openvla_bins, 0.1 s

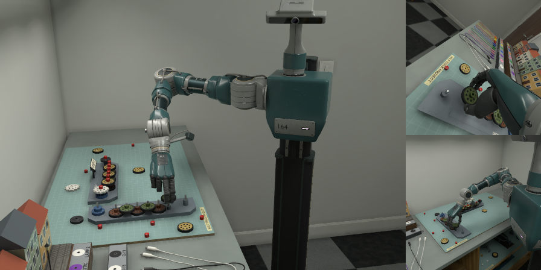R -112 197 1387, 1 95 32, 17 31 -93, 44, tips 15 16 125, 24 75 126, 6 75 125, -10 41 59, -21 41 53. Base. Camera 702, -1 -95 -32

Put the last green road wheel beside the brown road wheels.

128 128 128 128 128 128 78 128 128 128 128 128 128 128 128 128 128 128 128 128 128 128 128 128 128
